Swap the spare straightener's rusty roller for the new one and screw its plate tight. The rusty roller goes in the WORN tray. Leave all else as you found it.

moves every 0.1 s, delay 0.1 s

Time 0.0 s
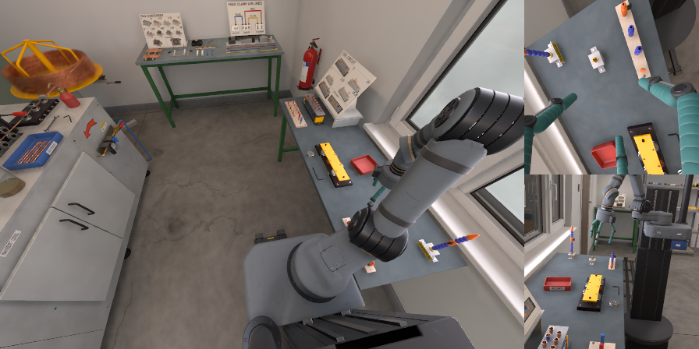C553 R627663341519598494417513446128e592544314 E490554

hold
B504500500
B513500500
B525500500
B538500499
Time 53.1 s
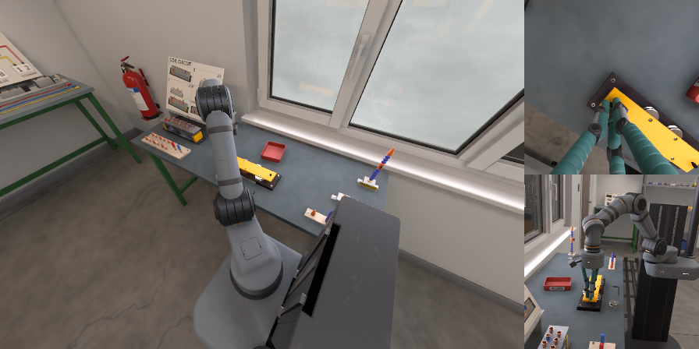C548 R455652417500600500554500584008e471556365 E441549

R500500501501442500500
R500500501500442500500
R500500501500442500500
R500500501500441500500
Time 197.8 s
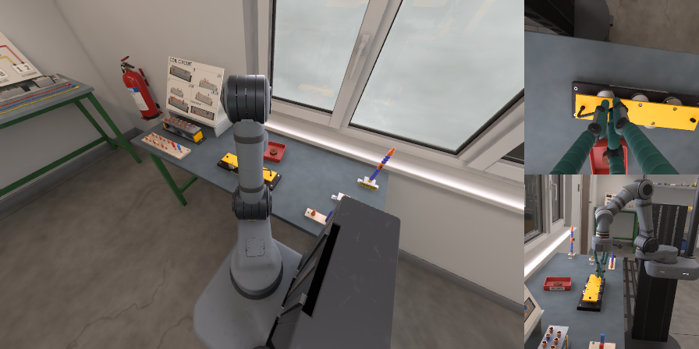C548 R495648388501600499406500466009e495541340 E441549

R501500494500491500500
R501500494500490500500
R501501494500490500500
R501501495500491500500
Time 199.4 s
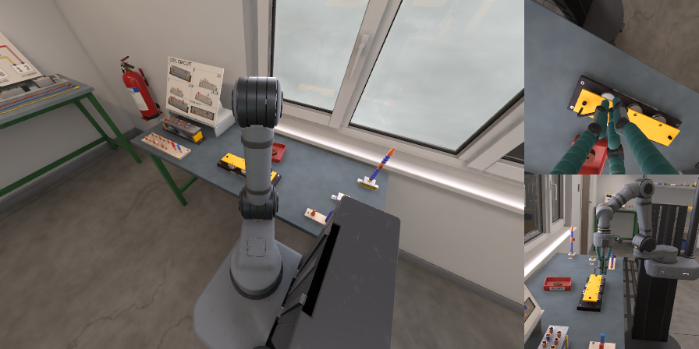C548 R496644384494600499424494435009e501540334 E441549

R499503493500496500500
R498504494500496500500
R499503497
R499502498
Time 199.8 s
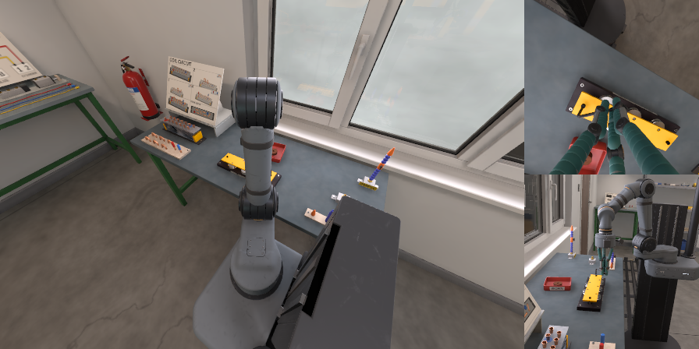C548 R495645382494600499427495432009e500540333 E441549

R500501499
hold
hold
hold
R501500501
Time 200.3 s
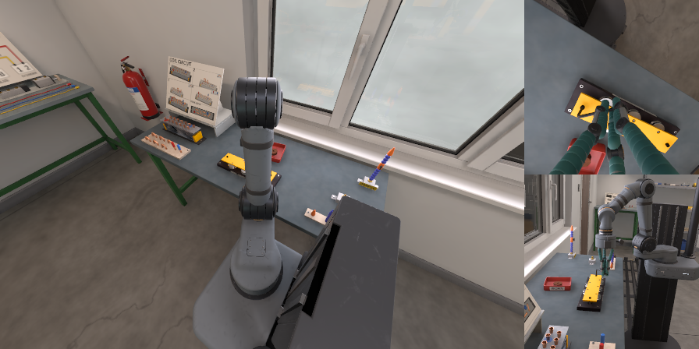C548 R495646382493600499427494432009e500540333 E441549

hold
R500501500
hold
R500501500
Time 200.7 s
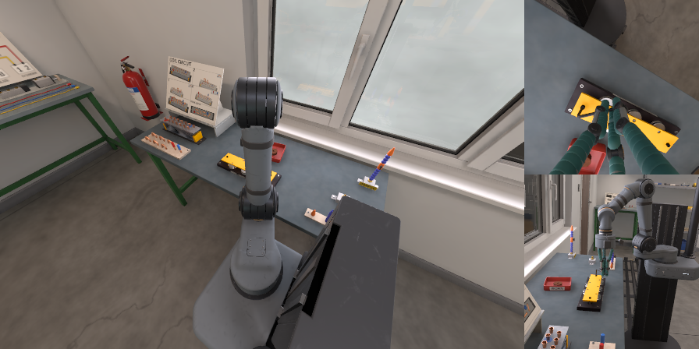C548 R495646382493600499427494432009e500540333 E441549

R500502500
R500502500
R500502500
R501502500
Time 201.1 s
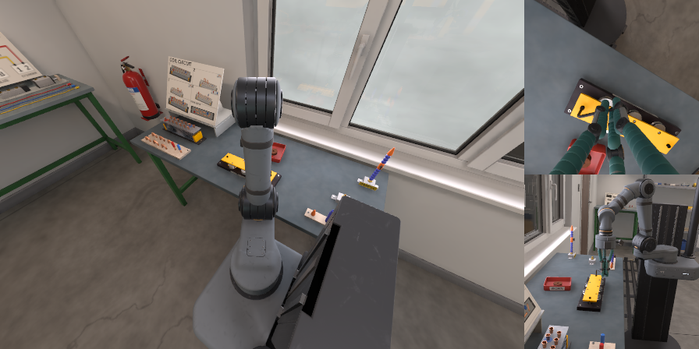C548 R495647382494600499427495432009e500540334 E441549

R501502500
R501502500
hold
hold
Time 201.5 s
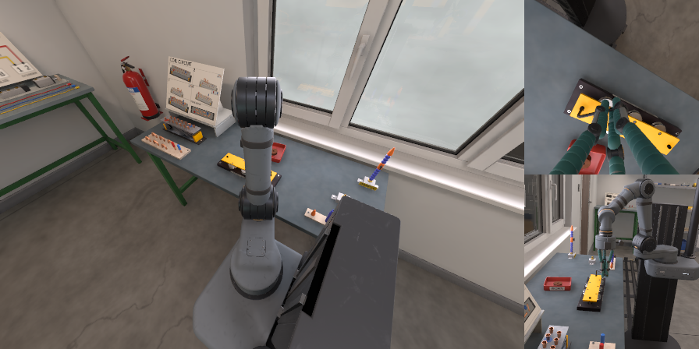C548 R495647382494600499427495432009e500540334 E441549

R500501504500506500500
R499501509500514500500
R500501512500520500500
R501501514500524501500
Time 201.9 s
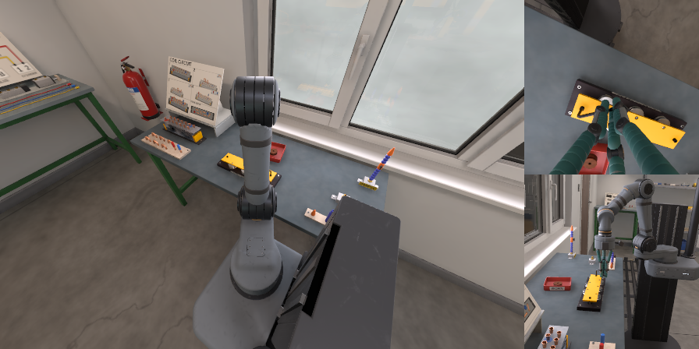C548 R495647384494600499418495443009e500540336 E441549

R502501516501527501500
R504501518501529500500
R506501518501530500500
R508501517501530500500
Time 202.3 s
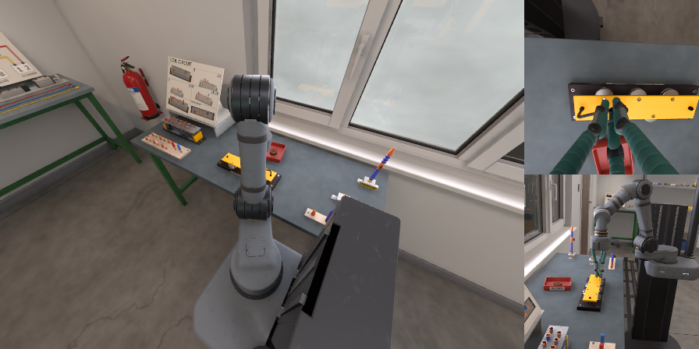C548 R495647390494600501402495479009e498541340 E441549

R510501516501530500500
R512501516501529500500
R514501515502529500500
R516501514502529500500
